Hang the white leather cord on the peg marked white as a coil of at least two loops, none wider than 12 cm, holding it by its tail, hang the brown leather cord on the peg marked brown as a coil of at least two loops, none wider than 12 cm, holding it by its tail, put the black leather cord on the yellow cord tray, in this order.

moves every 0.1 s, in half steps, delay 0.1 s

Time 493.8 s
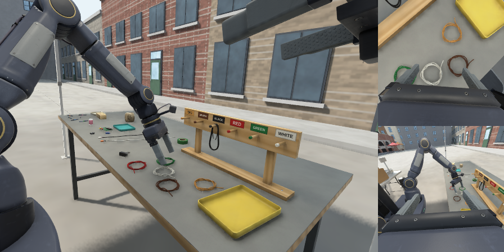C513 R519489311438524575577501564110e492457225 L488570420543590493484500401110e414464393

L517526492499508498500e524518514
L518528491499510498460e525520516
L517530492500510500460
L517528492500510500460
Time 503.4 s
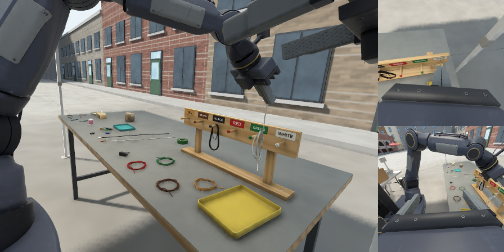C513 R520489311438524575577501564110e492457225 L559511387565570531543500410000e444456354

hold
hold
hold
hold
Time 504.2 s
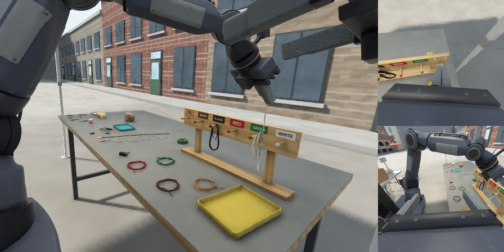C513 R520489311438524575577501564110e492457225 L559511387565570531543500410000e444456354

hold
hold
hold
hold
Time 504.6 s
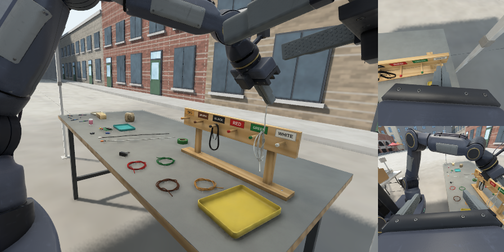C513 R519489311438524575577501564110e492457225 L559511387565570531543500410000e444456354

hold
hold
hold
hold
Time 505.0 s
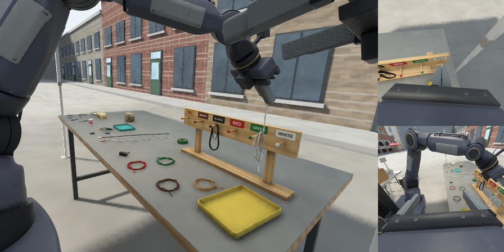C513 R520489311438524575577501564110e492457225 L559511387565570531543500410000e444456354

hold
hold
hold
hold
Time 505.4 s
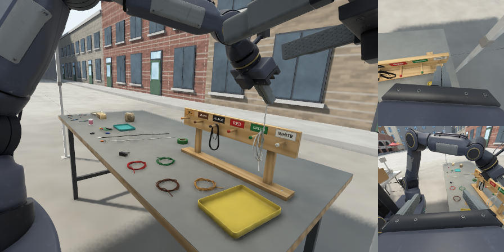C513 R520489311438524575577501564110e492457225 L559511387565570531543500410000e444456354

hold
hold
hold
hold
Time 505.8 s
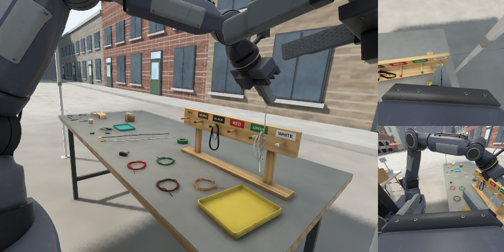C513 R520489311438524575577501564110e492457225 L559511387565570531543500410000e444456354

hold
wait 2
L500498503
L502498506
L504498512
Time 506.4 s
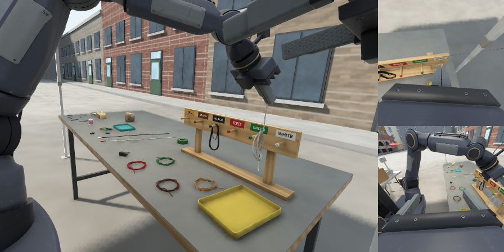C513 R519489311438524575577501564110e492457225 L559511387565570531543500410000e445456355

L508496517
L510496520
L514496522
L517496522
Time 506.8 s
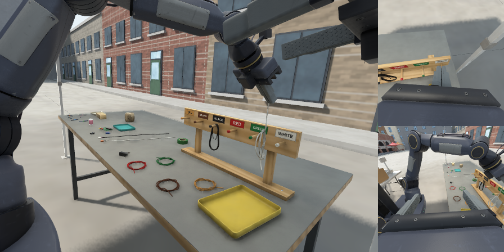C513 R519489311438524575577501564110e492457225 L562511391565570531543500410000e448459357

L519494518
L521494514
L522496508
L521496501
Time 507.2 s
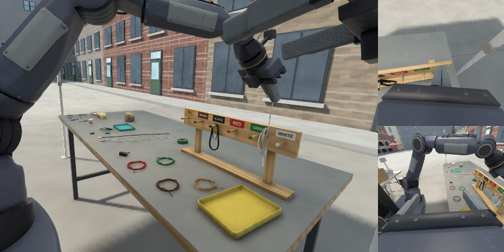C513 R519489311438524575577501564110e492457225 L567510394565570531543500410000e452462359

L521496494
L520498487
L521498481
L522498480
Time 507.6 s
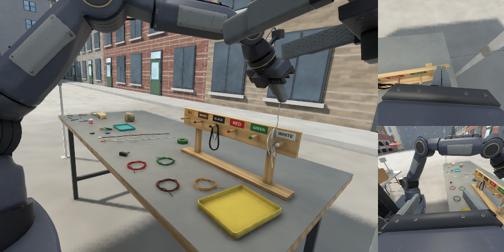C513 R519489311438524575577501564110e492457225 L572510392565570531543500410000e457466357

L522498483
L523498490
L522498496
L520500502
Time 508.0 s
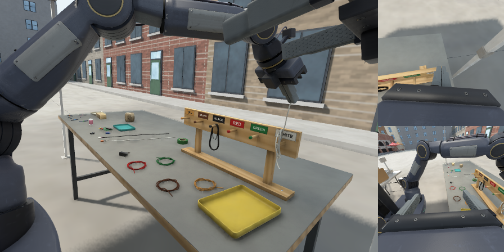C513 R520489311438524575577501564110e492457225 L577510389565570531543500410000e462470356

L516504508
L513506513
L507510515
L502516516
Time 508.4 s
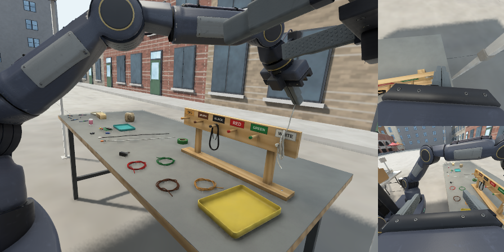C513 R520489311438524575577501564110e492457225 L581511391565570531543500410000e466474357

L499522511
L495528504
L494530495
L492532486
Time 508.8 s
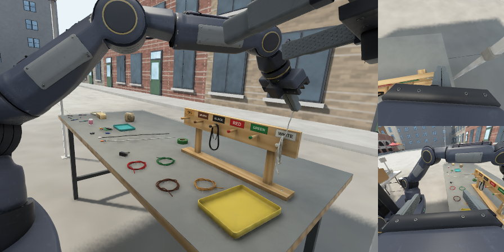C513 R520489311438524575577501564110e492457225 L581517392565570531543500410000e465474358

L492536481
L496538475
L496538472
L498536474
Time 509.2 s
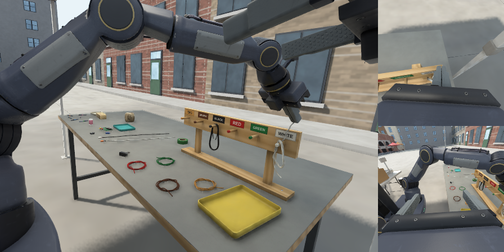C513 R520489311438524575577501564110e492457225 L580525387565570531543500410000e465473355

L497532477
L498528481
L499522486
L498516494
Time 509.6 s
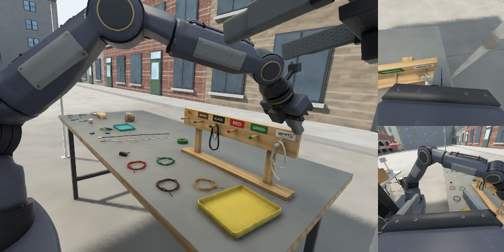C513 R520489311438524575577501564110e492457225 L580532383565570531543500410000e467474352

L498512497
hold
hold
hold
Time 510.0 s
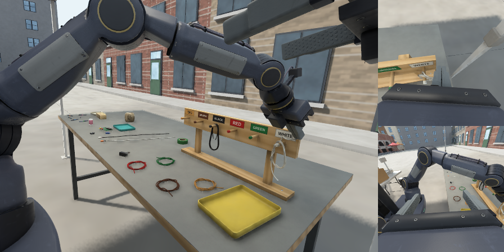C513 R520489311438524575577501564110e492457225 L581534383565570531543500410000e467474351

hold
hold
L497498502
hold
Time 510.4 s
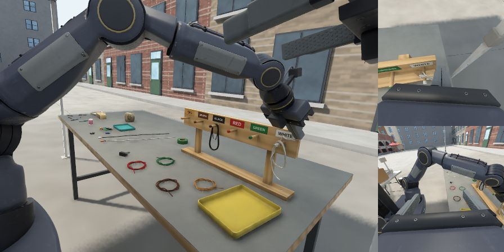C513 R520489311438524575577501564110e492457225 L581534383565570531543500410000e467474351

L496498501
hold
hold
hold
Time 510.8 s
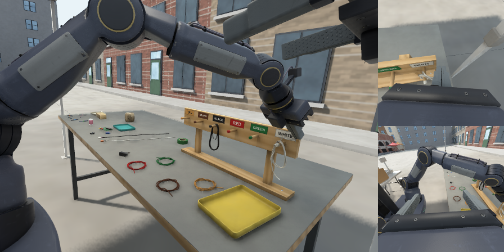C513 R520489311438524575577501564110e492457225 L580533383565570531543500410000e467474351

hold
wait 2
L497498500500500500520
hold
hold
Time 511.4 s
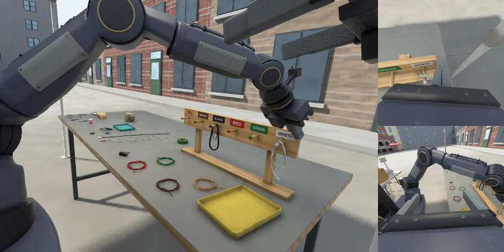C513 R520489311438524575577501564110e492457225 L580533383565570531543500410000e467474351

L497498502
hold
hold
L495498496
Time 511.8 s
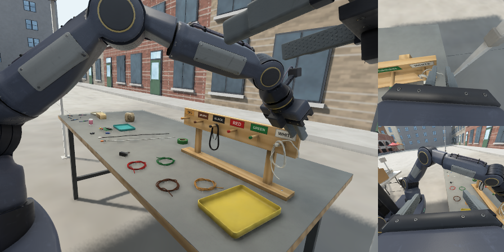C513 R520489311438524575577501564110e492457225 L580534383565570531543500410020e467474352

L483496488
L465496474
L441492457
L423494446501502502500
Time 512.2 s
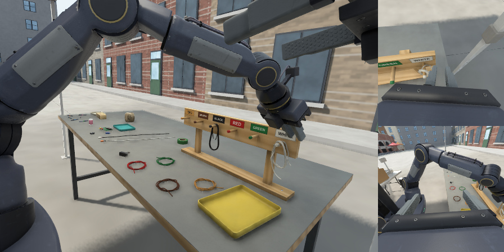C513 R520489311438524575577501564110e492457225 L574533378565570531543500410020e462468347

L408502457501512504500
L401516481501522507500
L402526505501532512500
L414530519503536513500
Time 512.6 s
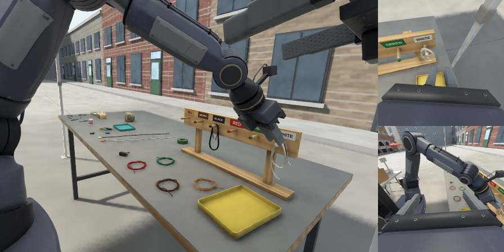C513 R519489311438524575577501564110e492457225 L555536372566572522530502405020e447457350

L417532527503538513500
L418530526500538513500
L418528526500538513500
L418526526501538512500
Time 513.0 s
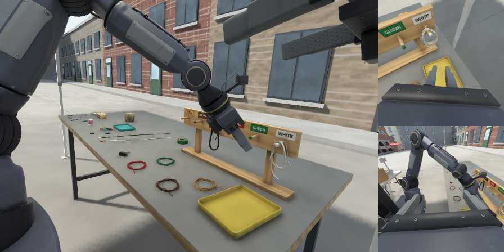C513 R520489311438524575577501564110e492457225 L538543377562578505502505400020e434456371

L420528524501538512500
L420528524501538512500
L418528526503538513500
L417528524501540514500
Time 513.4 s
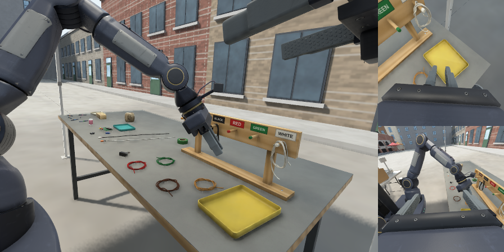C513 R519489311438524575577501564110e492457225 L521549383555583491474506404020e422459385

L418528526500538513500
L417530527501538512500
L414530526503538513500
L414532526503538513500
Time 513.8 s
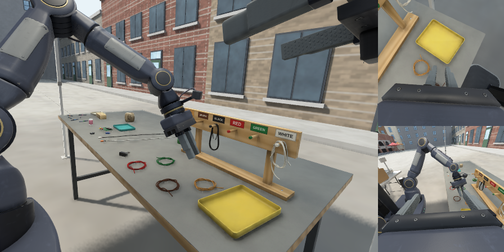C513 R519489311438524575577501564110e492457225 L504555388542588478448504415020e412463393

L421540526501536512500
L429550523500532510500
L453550514501520507500
L481538505
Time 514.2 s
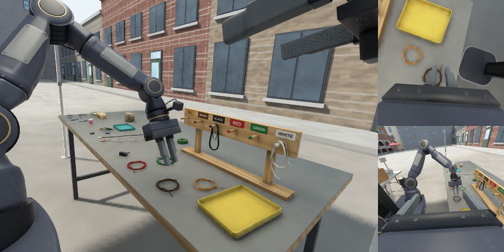C513 R519489311438524575577501564110e492457225 L490564393531590471431500428020e408467398

L494524499
hold
hold
hold
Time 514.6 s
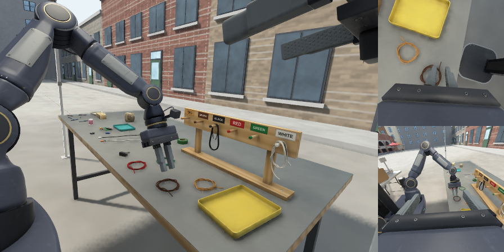C513 R519489311438524575577501564110e492457225 L489568393530591471431500428020e409468399

hold
hold
L502500499
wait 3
L501514494500502500500
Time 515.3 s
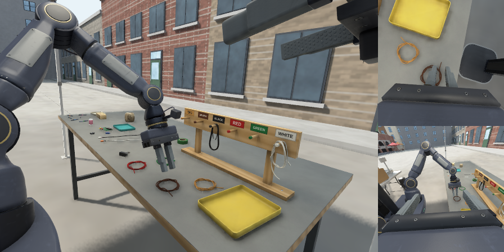C513 R519489311438524575577501564110e492457225 L490568393530591471431500428020e409469399

L505532491500504500497
L513552487500504500500
L515562486500504500500
L512562486502504499497
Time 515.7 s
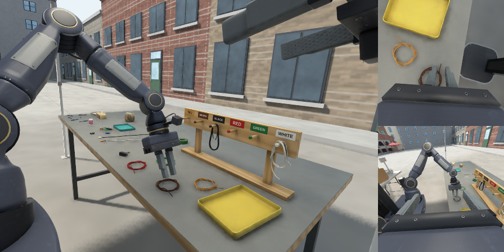C513 R519489311438524575577501564110e492457225 L492576391529591470429499430017e415474404

L507550489502502499500
L502536496
L500524500
hold
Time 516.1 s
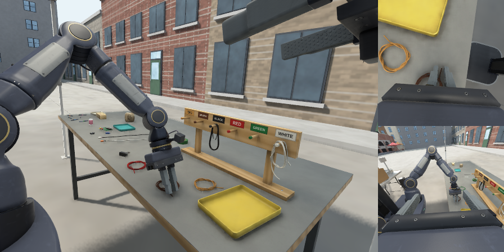C513 R519489311438524575577501564110e492457225 L493586389529591470428500431014e419479406

L499502498
L499500498500500500497
hold
hold
hold
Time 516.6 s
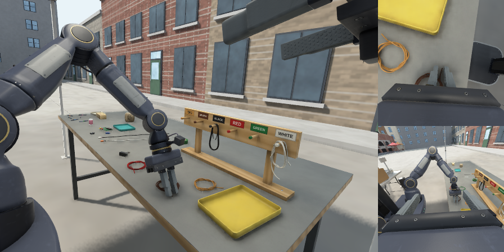C513 R519489311438524575577501564110e492457225 L493587389529591470428500431014e420479406

hold
L499500498500500500497
hold
L499500498500500500497
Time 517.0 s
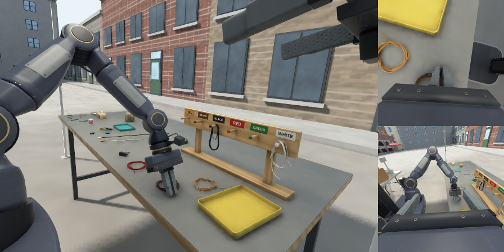C513 R519489311438524575577501564110e492457225 L493587389529591470428500431007e420479406

hold
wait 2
L497494500
L497488502
L499478506
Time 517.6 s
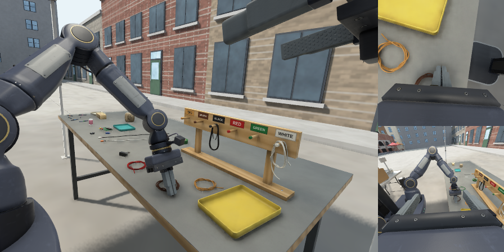C513 R519489311438524575577501564110e492457225 L493586389529591470428500431001e419478406

L498468507
L496456511
L495444514
L498434514
